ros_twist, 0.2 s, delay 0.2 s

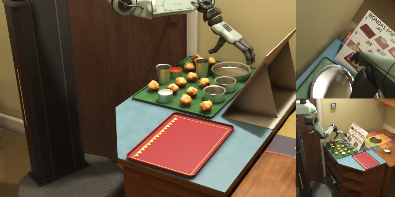R 443 590 76, 0 -1 -100, 96 27 0, 115, tips 19 -41 128, 27 153 128, 5 154 129, -16 154 124. Camera 1797 -844 861, -72 53 -44, 60 80 -3

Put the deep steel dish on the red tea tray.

twist: {linear: {x: 0.002, y: -0.003, z: -0.073}, angular: {x: 0.00, y: 0.00, z: 0.00}}
gripper: {position: 0.115}
thumb: {thumb_x: 0.000, thumb_y: 0.000, thumb_z: 0.000}
index: {index_x: 0.000, index_y: 0.000, index_z: 0.000}
middle: {middle_x: 0.000, middle_y: 0.000, middle_z: 0.000}
ring: {ring_x: 0.000, ring_y: 0.000, ring_z: 0.000}
